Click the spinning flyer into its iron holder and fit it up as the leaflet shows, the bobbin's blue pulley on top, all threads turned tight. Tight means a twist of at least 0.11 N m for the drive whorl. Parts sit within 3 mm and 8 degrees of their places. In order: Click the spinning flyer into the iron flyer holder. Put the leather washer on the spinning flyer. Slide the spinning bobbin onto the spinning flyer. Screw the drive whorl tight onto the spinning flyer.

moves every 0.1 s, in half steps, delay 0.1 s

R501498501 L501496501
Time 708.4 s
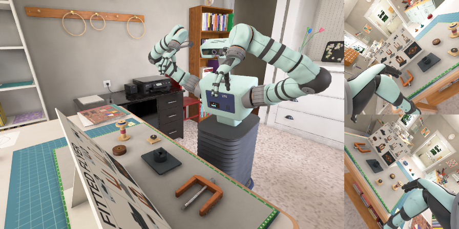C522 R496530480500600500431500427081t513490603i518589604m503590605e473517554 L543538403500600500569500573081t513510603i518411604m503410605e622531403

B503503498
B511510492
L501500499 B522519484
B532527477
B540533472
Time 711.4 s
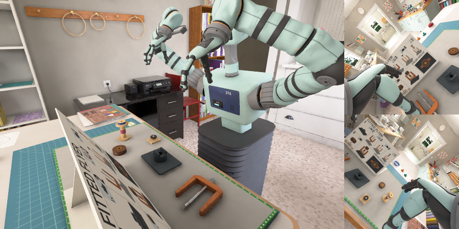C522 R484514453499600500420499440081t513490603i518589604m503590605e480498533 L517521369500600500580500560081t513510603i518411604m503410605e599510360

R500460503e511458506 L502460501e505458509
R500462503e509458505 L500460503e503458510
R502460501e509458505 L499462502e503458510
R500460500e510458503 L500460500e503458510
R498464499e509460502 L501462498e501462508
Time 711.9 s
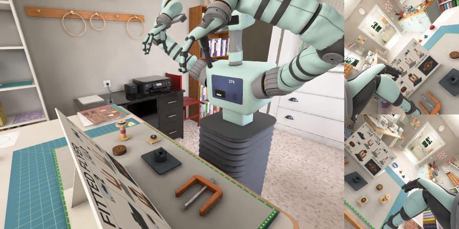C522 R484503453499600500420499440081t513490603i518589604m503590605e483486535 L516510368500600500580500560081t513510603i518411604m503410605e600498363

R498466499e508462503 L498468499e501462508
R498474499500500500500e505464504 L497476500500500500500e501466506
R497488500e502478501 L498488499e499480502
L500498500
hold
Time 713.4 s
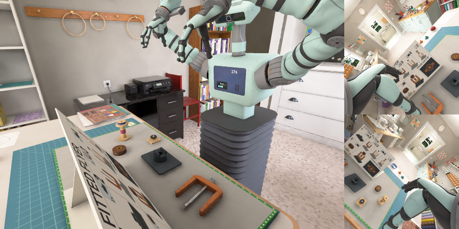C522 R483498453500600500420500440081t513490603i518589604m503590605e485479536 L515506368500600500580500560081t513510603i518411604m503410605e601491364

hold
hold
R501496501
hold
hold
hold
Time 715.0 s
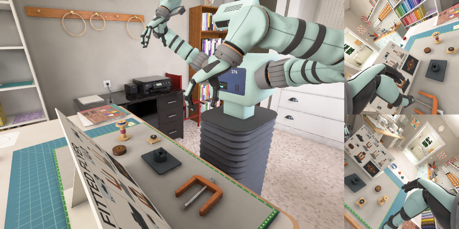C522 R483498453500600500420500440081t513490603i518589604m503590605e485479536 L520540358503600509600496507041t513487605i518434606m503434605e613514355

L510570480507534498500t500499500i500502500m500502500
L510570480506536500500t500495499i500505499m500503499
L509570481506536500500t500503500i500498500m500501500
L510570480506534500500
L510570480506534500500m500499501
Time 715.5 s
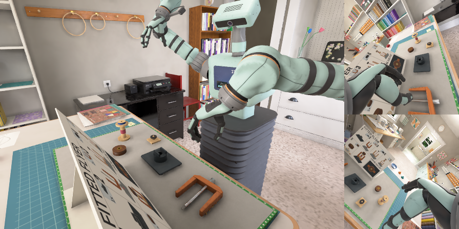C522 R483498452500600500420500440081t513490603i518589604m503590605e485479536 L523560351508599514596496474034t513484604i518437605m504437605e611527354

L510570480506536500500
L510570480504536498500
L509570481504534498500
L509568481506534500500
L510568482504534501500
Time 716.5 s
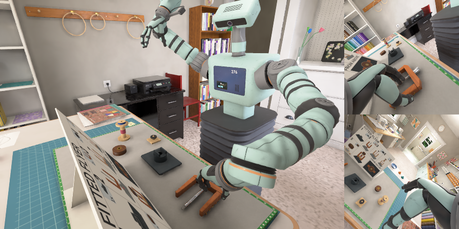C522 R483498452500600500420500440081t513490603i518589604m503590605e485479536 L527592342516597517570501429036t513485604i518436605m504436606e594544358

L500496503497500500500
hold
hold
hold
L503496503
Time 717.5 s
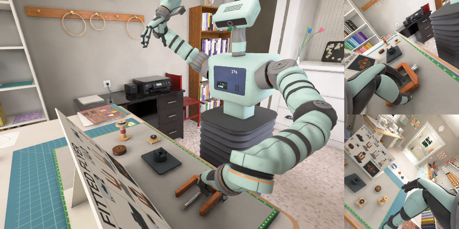C522 R483498452500600500420500440081t513490603i518589604m503590605e485479536 L527597342516597516570500429026t513480604i518441605m504442605e593547358

L501510501t500497500i500504500m500503500
L502504504t500497500
Lt501486496i500509497m500505498
Lt500499500i500501500m500501500
Lt501491498i500506499m500503499
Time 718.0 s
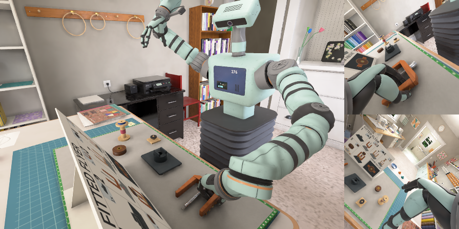C522 R483498452500600500420500440081t513490603i518589604m503590605e485479536 L527599342516597516570500429012t513472603i518448604m504447604e593548359

Lt499505501i500497501m500498501
Lt499504501
Lt499506502i500496501
L502492504t500503501i500498501
Lt500501500
Lt500499500i500501500
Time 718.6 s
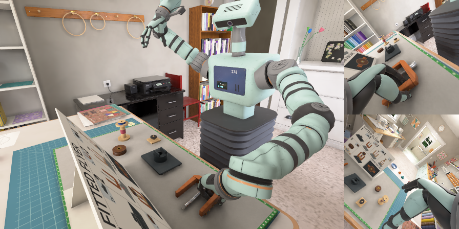C522 R483498452500600500420500440081t513490603i518589604m503590605e485479536 L527598342516597516570500429021t512478605i518444606m504445605e593548359

hold
Lt500499500
Lt500497500i500503500m500501500
Lt500496499i500502499
Lt501484495i499510497m500505498
Lt500497500i500503500m500503500
Lt501490497i500506498m500502499
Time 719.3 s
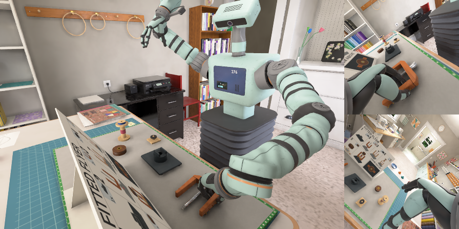C522 R483498452500600500420500440081t513490603i518589604m503590605e485479536 L527598342516597516570500429012t512472604i517448605m503448605e593548359

Lt503478491i500515494m500506498
L503496503t504470484i499520490m500509495
L503488503t504473487i499518492m500508496
L503476503t503475489m501508497
L502468504t503477489i498517493m501507497
L500464506t503479491i495514494
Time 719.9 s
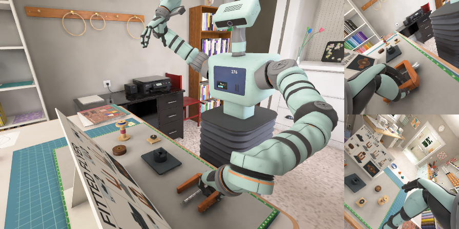C522 R483498452500600500420500440081t513490603i518589604m503590605e485479536 L527594342516597516570500429009t512470604i522450604m504447605e594546358

L496456507t503482493i495511496m500507497
L494452510t503485494i497511496
L495456512t503487495i499510496m500505498
L496464510t502488496i499511496
L498474506
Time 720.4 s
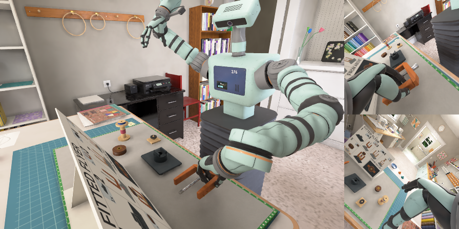C522 R483498452500600500420500440081t513490603i518589604m503590605e485479536 L525584344516597515570499429009t513470603i518448605m504448605e595541357

Lt502487495i499513495m500506498
Lt502486495
Lt502485495i500514495
Rt500501501i500499501m500498500 L502496504
R502504494t500507501i500493501m500493500 L497490513495502509500
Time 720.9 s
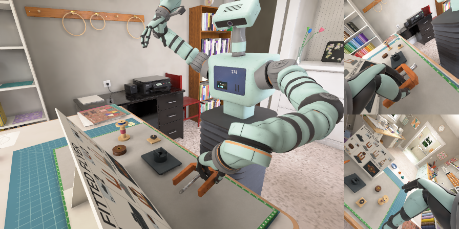C522 R483498452500600500420500440081t513490603i518589604m503589605e485479536 L525583344516597516570500429009t514470604i518448605m504448605e595541357

R503510484t500511501i500488501m500488500 L489482525487502521500t501486495i499513495
R505518473t500514501i500489500m500488500 L483478531482502527500t500487495i499512495
R508526464t500513500i500494499m500488500 L482476532480502528500t500488496i499512496m500504498
R506530457t500512500i500493499m500488500 L482476532479502530500t500489496i499511496
R504532453t500512500i500490500m500488500 L482478535479502530500e535504497
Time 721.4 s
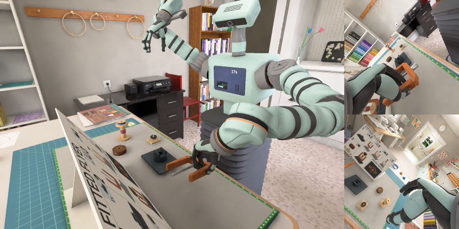C522 R484505444500600500420500440054t513507605i518575606m503572605e483479528 L520578351494600498569503427010t513470604i518448605m504448605e605542355

R507532453t500513500i500489500m500488500 L482478535480502528500
R507534453t500511500i500489500m500488500 L481476534482502529500
R506534454t500508500i500489500m500495500 L481478534481502531500
R506532454t500503500i500494500m500495500 L484480534479502530500
R506532454i500498500m500499500 L482482535480502528500t502488496i500512496m500506498
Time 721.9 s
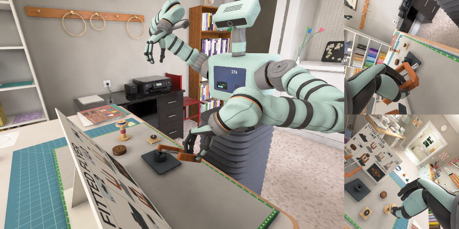C522 R486514429500600501420500440025t513521605i518558606m503559605e482482514 L513573359467592479566506425010t512470604i517448605m504447605e613544355

R507532453t501511497i500493498m500494499 L481484534480502528500
R507534453t500501500i500497500m500499500 L481486534480502528500
R506534454t501509498i500492498m500497499 L481488534479502530500
R506532454t499496501i500502501m500501500 L481492534479502530500t504489496i498510496m500506497
R506532454 L479494535479502530500
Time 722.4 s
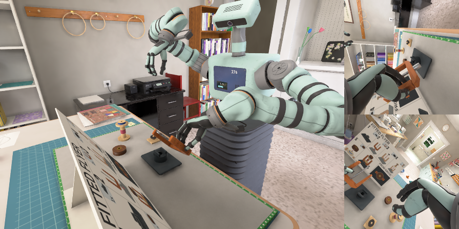C522 R487524415500600501420500440014t513527603i518552604m504555605e482486501 L507570367444574463563508423010t511471604i518449605m503447606e616550356

R506532454i500504501 L479496535481502531500t504490497i499509497
R506534454499500499500 L481498534480502528500t504489497
R506534454t500499500 L481500534480502528500t504487496i500510496
R506532454 L481500534479502530500
R506530457 L479500532479502530500i499509496
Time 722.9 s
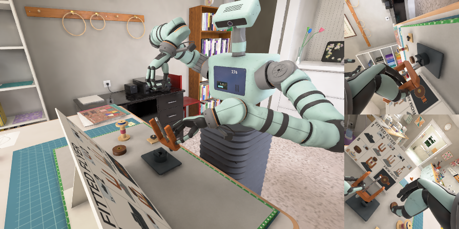C522 R489534402501600501420501440021t512523604i518556605m503556605e485492488 L500570375426547452559510420010t512471604i518450605m503448605e614565362

R506526463 L479502532479502530500
R504520471 L481502531479502527500
R503514481 L482500529482500524500
R502506491 L490498520488500516500t504485495i499510497
hold
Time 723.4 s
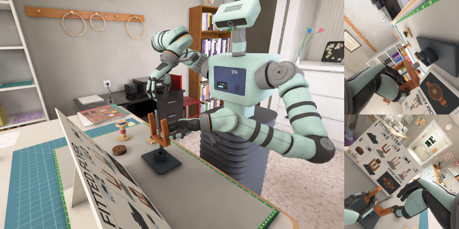C522 R490540394501600500420501440021t512522604i518556605m503556605e488496481 L495570382418521447556509417010t512471604i518450605m503448605e612579371

L500496506i499510496
Lt504486495
Lt504487496i499509496
hold
R500496506
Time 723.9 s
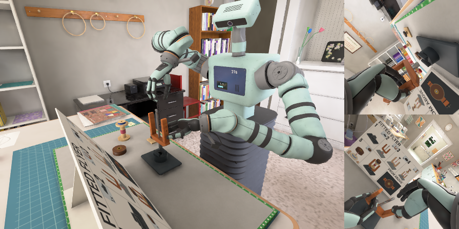C522 R490540394500600500420500440021t512522604i518556605m503556605e488496481 L495570382418521447556509417010t512472604i517450605m503448605e612579371

R500494506 L500498503t504486495
R500494506
L500496503
hold
Lt504485495
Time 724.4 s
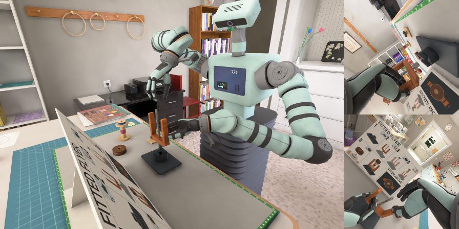C522 R490540394500600500420500440021t512522604i518556605m503556605e488496481 L494570382418521447556509417010t512472604i517450605m503448605e612579371

R502500504 L500500503500500503500i500510497
R502514504 L502510504501496508500
R500526503 L505522507501494511500i500510496
R500528503 L503524505
R500524506 L502520504500498503500t504486495i499509496
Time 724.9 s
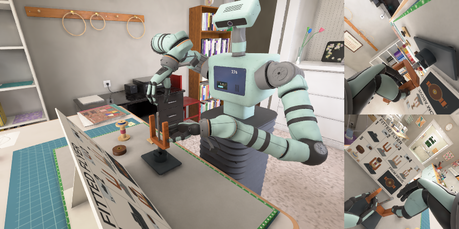C522 R490545394500600500420500440021t512522604i518556605m503556605e487498481 L495574382418517445557512419010t512472604i518450605m503448605e613585376

R500512506 L502510504t504487496i499508497
R500500503
Re500508494 Lt505486495i499509497
hold
hold
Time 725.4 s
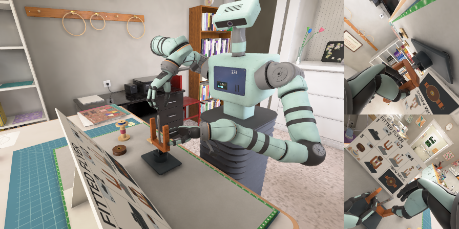C522 R490547394500600500420501440021t512522604i518556605m503556605e486500480 L495576382418516445558512419010t513472604i518450605m503448605e614587378

R502506504 L500502503
R502516504 L500510503501498501500
R500524503 L500514503
R500528503 L499516504
R502522504 L499518504
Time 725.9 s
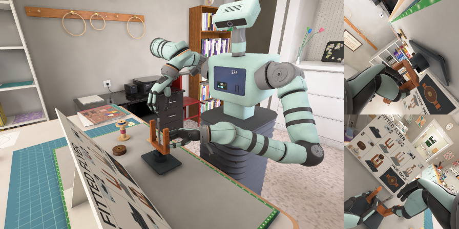C522 R490552394500600500420500440021t512522604i518556605m503556605e485502480 L495580382419516444558513420010t513471604i518450605m503448605e614589380

R502516504 L500516503
L502508504
hold
R500498503
hold
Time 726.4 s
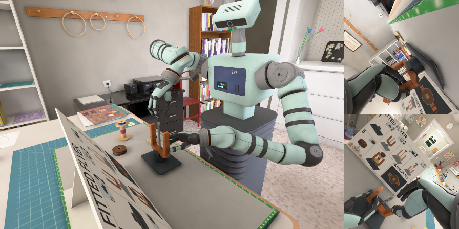C522 R490555394500600500420500440021t512522604i518556605m503556605e485504480 L495582382419516444558513420010t512472604i518450605m503448605e615589381

hold
hold
R500506503
R499516501
R499520501499500501500
R499518501
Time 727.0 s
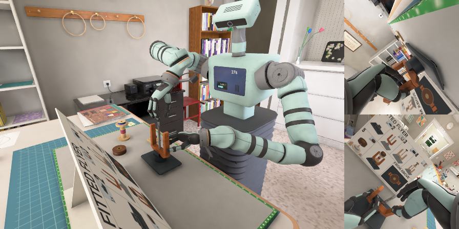C522 R489558394500600500420500440021t512522604i518556605m503556605e485505479 L495582382419516444558513420010t512472604i518450605m503448605e615589380

R500520503 L500498503
R502524504
R502524504i500503501
R502524504
R502516504i501504502
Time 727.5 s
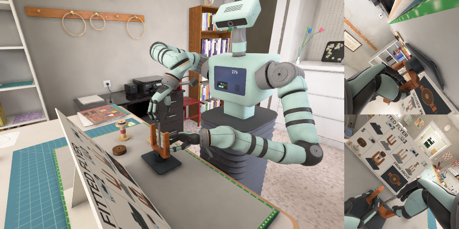C522 R489559394499600498420497441020t512522604i517554604m503556605e484506479 L495583383419516444558513420010t512472604i518450605m503448605e615589381

R502506504
R500490503i501504502 L499494501
R500476503504500498500i501505502 L499492501
R501466501i500502501e505492497 L501490501
R504468504i500499499 L501490501
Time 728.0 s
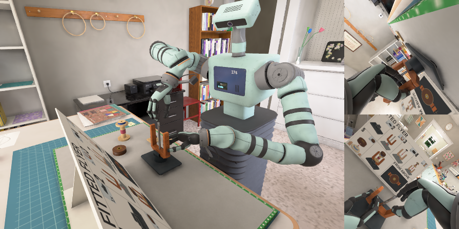C522 R489556393500600500420500441022t512522604i518558606m503556605e485504479 L495582382419517444558513420010t513472604i518450605m503448605e615589380

R503480505 L500490503
Ri499498499
Lt501485495
hold
R499498507t500496500i500503500m500504500 Lt500489497i500507498m500504499
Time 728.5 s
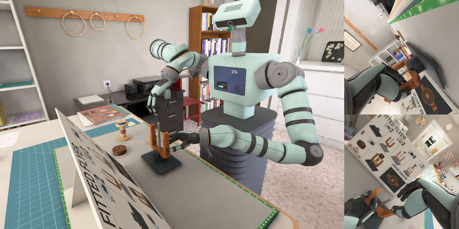C522 R489553394500600500420500441021t512522604i517556605m503556605e485503480 L495582382419517444558513420010t515472604i518450605m503448605e615589380

R488500516t500491500i500509500m500509500 L500496503t500496499i500502499m500501499
R473504527t500486500i500514500m500514500 L500498503t500501500i500499500m500499500
R458506541t500483500i500517500m500517500 L500500503t500501500m500499500
R448510550t500481500i500518500m500518500 L502502504t500502500i500498500m500498500
R442512553t500483500i500516500m500517500 L516498515t500502500i500498500m500498500
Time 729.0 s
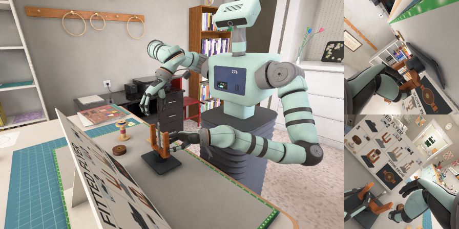C522 R481555401500600500420500440058t512505605i517575606m503575605e479504488 L495582382419516444558513420014t514474604i518448605m503447605e615589381

R441512554m500511500 L530494527500500497500t500506500i500494500m500494500
R442512556 L524490548502500491500t499512500i500488500m500489500
R445514556i500501500 L510492567506502484500t499512500i500487500m500489500e480524528
R444520554 L489494579510502477500t499509500e451522531
R444524552 L472498582514502472500
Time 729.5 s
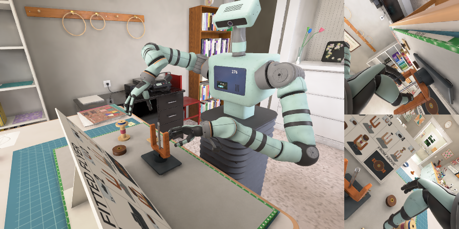C522 R464559416500600500420500440080t512493604i518586605m503586605e472507504 L498582397421528446559510420039t513486605i518435605m503435605e612594387

R445526550 L465500581512502471500
R448530550 L462504579512502471500
R449532548 L458510575514500469500
R450532547 L455514572514502469500
R453532547 L453514571514502472500e412480529
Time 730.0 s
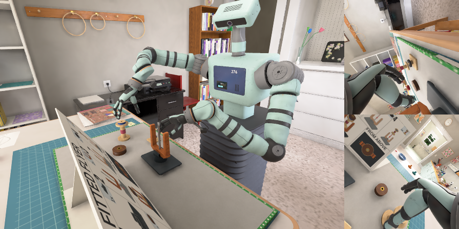C522 R449569429500600500420500440080t512493604i518585605m503586605e468513517 L486585418432556452560504420042t513488605i518434605m503434605e589594396

R456532544 L453516568513502474500e417462506
R465526533 L462512555510502477500e431452490
R477516523 L475508537507502483500e450458487
R491506510 L490502518505500491500e473476492
hold
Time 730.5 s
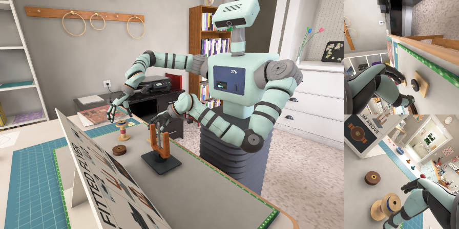C522 R440575437500600500420500440080t512493604i518585605m503586605e467517524 L477590431444571457560499420042t513488605i518434605m503434605e573585396

hold
hold
hold
hold
L503498497
R505496497
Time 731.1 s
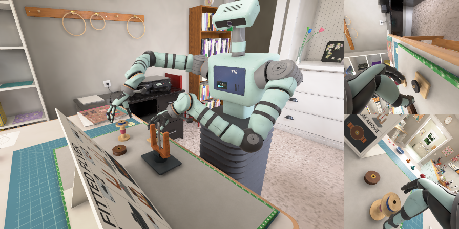C522 R440575437500600500420500441080t512493604i518585605m503586605e467517524 L477590430444571458560500420042t513488605i518434605m503434605e573585396

hold
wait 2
Li500499500
Lt500505501i499494501m500508497
Lt499513501i497486501m501521485
Lt500519499i496481499m501528469
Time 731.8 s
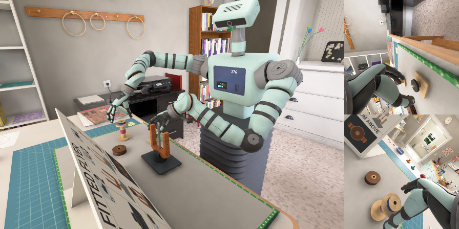C522 R440575436500600500420500440080t512493604i518585605m503586605e467517524 L477590430443571458560500420045t513493605i517427606m504442601e573585396

Lt500518498i496484498m501522465
Lm501510473
hold
Lm501500494
hold
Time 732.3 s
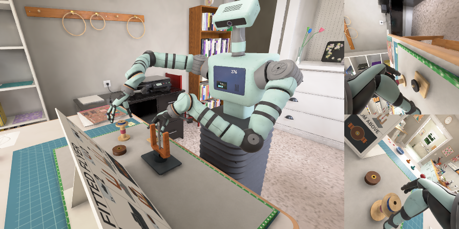C522 R440575436500600500420500440080t512493604i518585605m503586605e467517524 L477590430443571458560500420060t513510603i513411604m505463564e573585396

R503504500t500505500i500496500m500495500 L503500497t500496501i500504501
R503516500 L503508497500502500500t500490501i500510501
R503522500i500496500m500495500 L503512497t500487501i500511501
R503520500t500504500i500497500m500495500 L503510497t500487500i500512500
R503514500t500501500i500499500m500499500 L503508500501500501500t500489500i500512500
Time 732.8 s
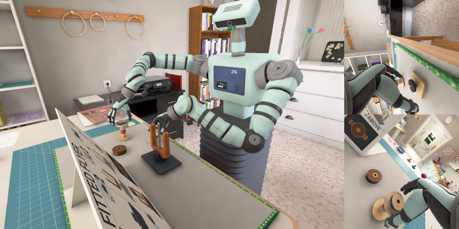C522 R440580436500600500420500441069t512499605i517580606m503580605e467519523 L477592430443571458559500419042t513498605i513423605m506463563e574585396

R504508498t500507501i500496500m500498500 L503508500t500488500i500512500
R504504498t500501500i500498500 L503508500t500495500i500503500
Rt500505500i500498500m500498500 L503506500t500491500i500507500m500500498
R503496500500502500500t500498500m500499500 L503504500t500498500i500503500m499500500
Rt500502500i500498500m500498500 L503502500t500498500
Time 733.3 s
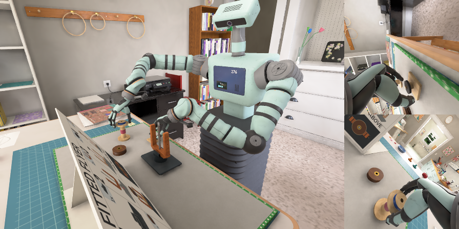C522 R440582436500600500419500441062t513503605i517578606m503578605e467520523 L477595430443571459559500419024t513486605i513435605m505463562e575587396

Rt500498500i501500500m500501500 L503502500t500499500i500503500m500500501
Rm500501500 L503502500t500492499i500509499m500500498
Ri500501500m500501500 Lt500499500i500502500m501500500
L501500501i500498500
Lm500500501
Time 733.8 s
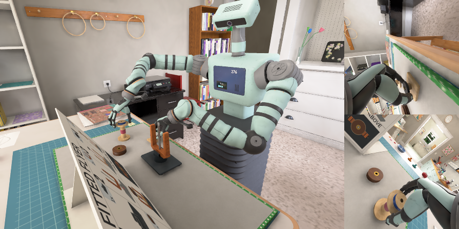C522 R440582436500600500419500441063t512502605i518577606m503578605e467520523 L477596430443571459559500419020t513483604i513439605m506463562e575587396

hold
hold
Ri500499500m500498500 Lt500497500i500502500
Rt500503500i500496500m500495500 Lt500494500i500505500
hold
Ri500496500m500495500 Lt500495500i500505500
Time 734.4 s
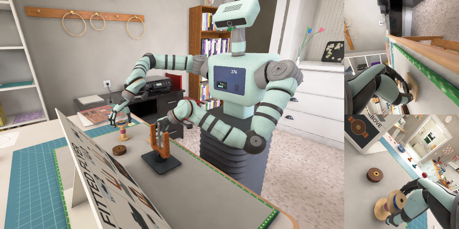C522 R440582436500600500419500441058t513503605i518575606m503574605e467520523 L477596430443571459559500419017t513481605i513440605m505463562e575587396

Rt500502500i500496500m500495500 Lt500499500i500501500
Rt500503500i500496500m500495500 Lt500494499i500506499m500500499
Rt500500499i500496500m500499500 Lt501489497i501511497m500500497
Rt500501500i500499500 Lt501485496i502515496
Rt500507500i500497500m500498500 Lm500500497
